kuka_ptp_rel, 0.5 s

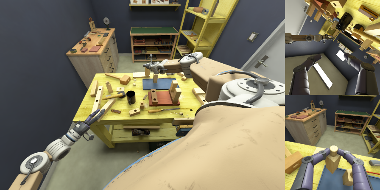R joints 72 47 -107 49 0 -26 -156, 652 -600 1108, 81 -41 -41, -45 -89 0, 14, tips 0 -13 145, 0 18 146. L joints 29 8 -36 62 -42 21 -40, 463 -58 1101, 31 -95 0, 75 24 -61, 60, tips 0 39 146, 0 -38 146. Torso joints 706. Base. Head -40 48. Camera 77 -53 1573, 51 -43 -74, -64 -77 0

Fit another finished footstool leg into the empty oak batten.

R: PTP_REL {A1 3.90, A2 6.52, A3 -0.04, A4 13.49, A5 -2.08, A6 -6.57, A7 -1.29}
R: GRIP(0.1)
L: PTP_REL {A1 0.47, A2 0.01, A3 -0.11, A4 -0.47, A5 -0.59, A6 0.32, A7 -0.05}
L: GRIP(60.8)
